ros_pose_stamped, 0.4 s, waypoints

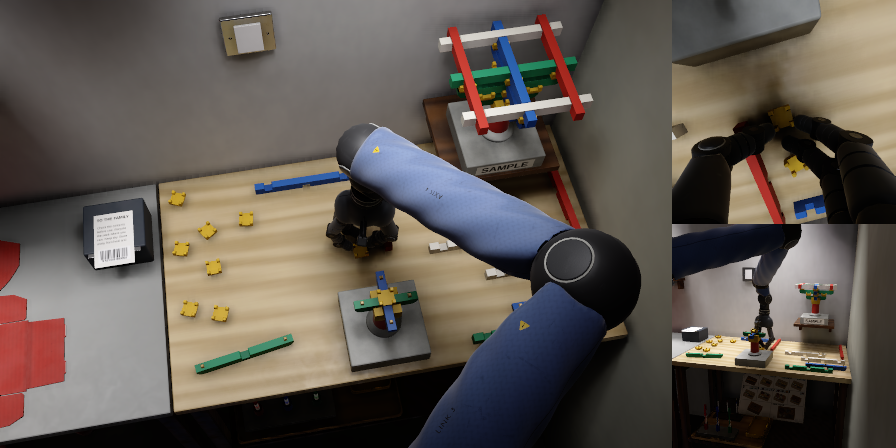R 811 -117 30, 0 5 -100, -15 99 5, 15, tips 0 -23 176, 15 22 178, -15 8 177. Base. Camera 169 -286 1343, 44 15 -88, 30 -95 -1
pose: {position: {x: 0.8110, y: -0.1165, z: 0.0297}, orientation: {x: -0.073, y: 0.997, z: 0.026, w: 0.002}}
gripper: {position: 0.0148}
thumb: {thumb_x: 0.0000, thumb_y: -0.0227, thumb_z: 0.1763}
index: {index_x: 0.0152, index_y: 0.0216, index_z: 0.1782}
middle: {middle_x: -0.0152, middle_y: 0.0078, middle_z: 0.1768}
base: {forward: 0.0000, left: 0.0000, turn_left: 0.000}

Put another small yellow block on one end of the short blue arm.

pose: {position: {x: 0.7939, y: -0.1330, z: 0.0915}, orientation: {x: -0.073, y: 0.997, z: 0.026, w: 0.002}}
gripper: {position: 0.0000}
thumb: {thumb_x: 0.0000, thumb_y: -0.0190, thumb_z: 0.1754}
index: {index_x: 0.0152, index_y: 0.0164, index_z: 0.1767}
middle: {middle_x: -0.0152, middle_y: 0.0074, middle_z: 0.1760}
